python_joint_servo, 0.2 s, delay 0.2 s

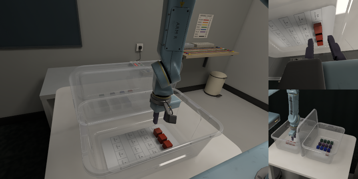R joints -7 49 0 131 26 0 -21, 426 45 89, 0 0 -100, 2 -100 0, 36. Torso joints 595. Base. Camera 100 298 441, 79 -37 -49, -39 -92 6
arm.servo_j([-0.120, 0.853, 0.000, 2.287, 0.461, 0.007, -0.362])
arm.gripper.move(0.036)
torso.move(0.595)
base.move(0.000, 0.000, 0.000)

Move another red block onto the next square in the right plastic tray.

arm.servo_j([-0.097, 0.914, 0.028, 2.270, 0.469, -0.051, -0.347])
